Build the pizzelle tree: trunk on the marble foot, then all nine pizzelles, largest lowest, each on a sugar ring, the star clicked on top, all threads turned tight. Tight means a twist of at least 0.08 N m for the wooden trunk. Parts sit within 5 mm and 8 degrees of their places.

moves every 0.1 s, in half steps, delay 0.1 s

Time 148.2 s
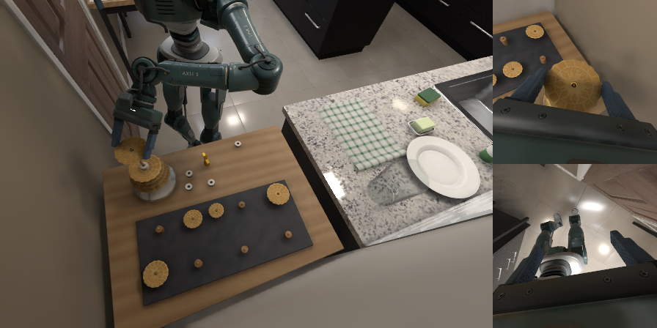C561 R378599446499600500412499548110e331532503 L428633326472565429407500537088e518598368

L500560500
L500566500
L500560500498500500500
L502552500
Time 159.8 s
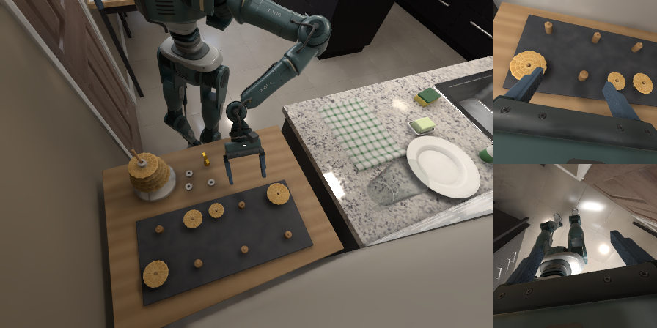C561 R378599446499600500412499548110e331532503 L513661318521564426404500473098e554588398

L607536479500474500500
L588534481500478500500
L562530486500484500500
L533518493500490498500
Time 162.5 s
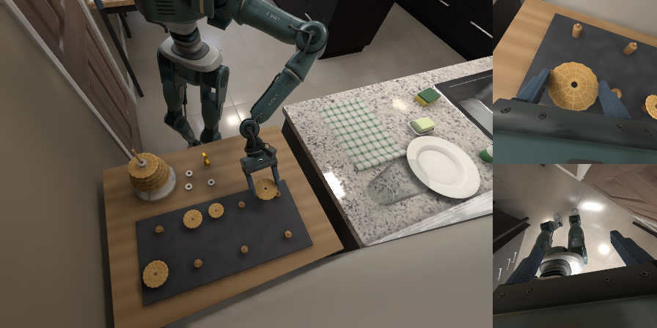C561 R378599446499600500412499548110e331532503 L524670315528564429407500463078e552591396

L400446510500522500500
L400442510500522500500
L400444510500522500500
L400444510500524500500
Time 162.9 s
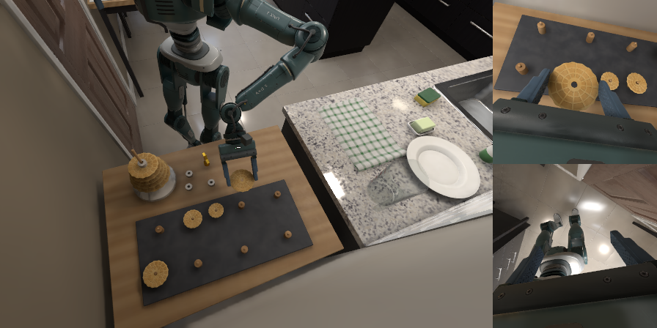C561 R378599446499600500412499548110e331532503 L503658317517564425402500478078e551591395

L400442510500524500500
L400440510500522500500
L402442510500522502500
L400444512500522502500
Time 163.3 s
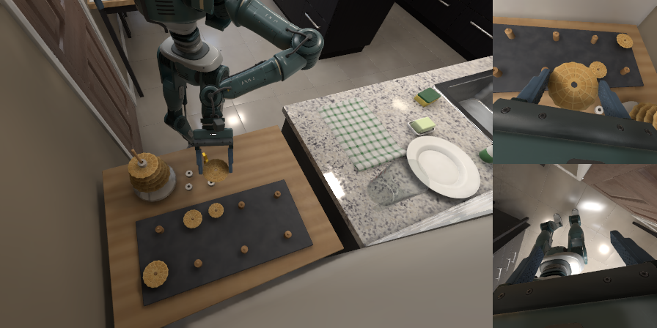C561 R378599446499600500412499548110e331532503 L483646319505564423400501495078e547594390

L400444512500522500500e458510458
L398444512502524500500
L398446512502524500500
L398450514500522500500
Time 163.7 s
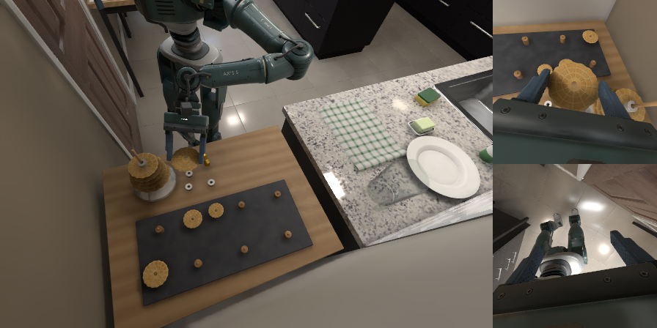C561 R378599446499600500412499548110e332532503 L462634322492564424401500511078e539597382

L396454514500522500500
L390466515500524502500
L394484513500522502500
L422514512500518500500
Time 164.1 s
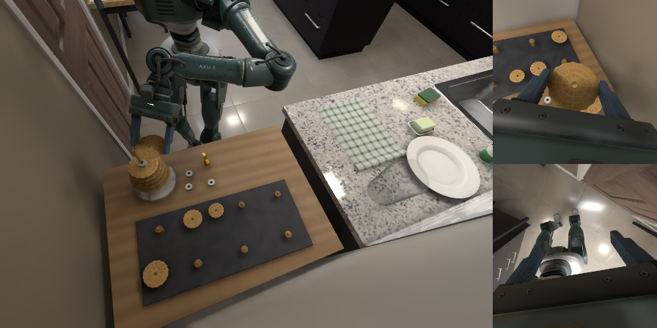C561 R378599446499600500412499548110e332532503 L440625325479565426404500527078e526599372

L457536508500514500500
L484532502
hold
hold
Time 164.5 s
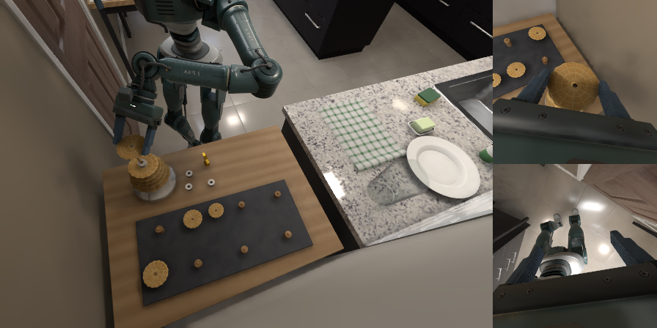C561 R378599446499600500412499548110e332532503 L429629327472565429407500537078e519602369

L500500500
hold
L496502498
L492508495
L494518495
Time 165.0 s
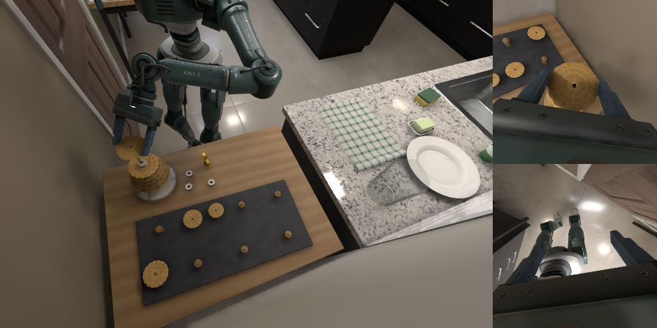C561 R378599446499600500412499548110e332532503 L428630326472565429407500537078e518603369

L498530498
L500546500
L500560500
L502566500
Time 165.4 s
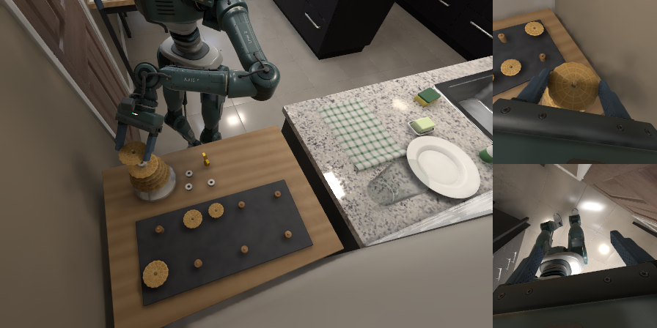C561 R378599446499600500412499548110e331532503 L428637326472565429407500537078e518605369

L502562500
L500546502
L500528502498500500514
L500512500
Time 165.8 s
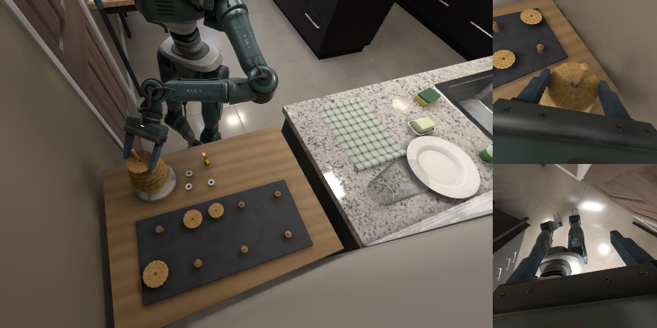C561 R378599446499600500412499548110e331532503 L428649326472564429407500537079e518610371

hold
hold
hold
hold
L502470504502504500460
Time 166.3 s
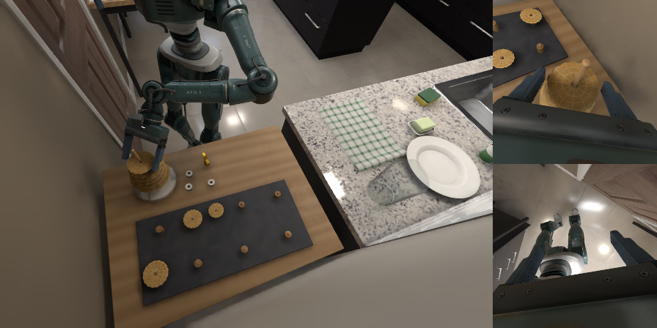C561 R378599446499600500412499548110e331532503 L428650326472564428407500537092e518610371

L503438508502506500460
L507408509500512500460
L515396510500518500465
L539402514500520500500
